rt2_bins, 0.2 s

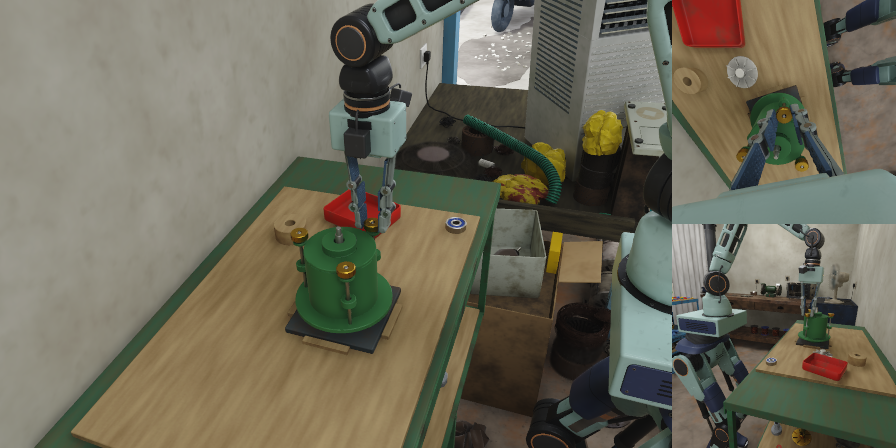R 465 32 174, 0 0 -100, -100 4 0, 25. Base. Camera 203 735 683, 35 -75 -57, -92 -37 -7

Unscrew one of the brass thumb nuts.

0 128 128 128 129 128 220 232 128 128 128
